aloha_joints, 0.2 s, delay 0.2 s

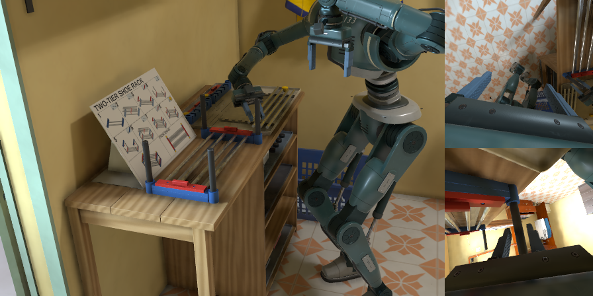R joints 52 50 -74 103 119 -45 -70, 411 -55 102, -5 87 -50, -100 -5 0, 33. L joints 144 70 -112 127 -58 103 -94, 300 280 352, -1 0 -100, 48 -88 0, 110. Torso joints 382. Base. Camera 962 1593 784, -22 -88 -42, -96 27 -5
[2.512, 1.221, -1.949, 2.211, -1.007, 1.800, -1.647, 1.00, 0.903, 0.872, -1.289, 1.791, 2.079, -0.784, -1.220, 0.30, 0.382, 0.000, 0.000, 0.000]

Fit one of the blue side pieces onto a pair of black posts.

[2.512, 1.222, -1.950, 2.213, -1.009, 1.799, -1.647, 1.00, 0.906, 1.017, -1.227, 1.822, 2.159, -0.885, -1.273, 0.33, 0.382, 0.000, 0.000, 0.000]
